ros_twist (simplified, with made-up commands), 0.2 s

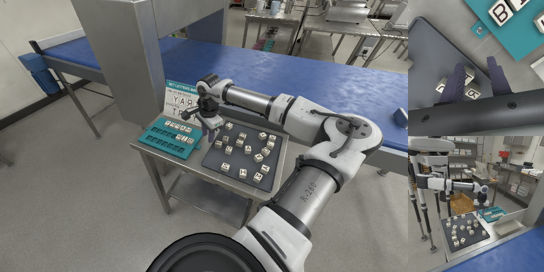R 734 2 62, 1 0 -100, 82 58 1, 33. Base. Head 2 46. Camera 251 3 560, 70 2 -72, 3 -100 0

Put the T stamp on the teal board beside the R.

twist: {linear: {x: -0.010, y: -0.109, z: -0.013}, angular: {x: -0.02, y: -0.01, z: 1.53}}
gripper: {position: 0.033}
cmd_vel: {linear: {x: 0.000, y: 0.000}, angular: {z: 0.00}}
head: {pan: 0.00, tilt: 0.00}
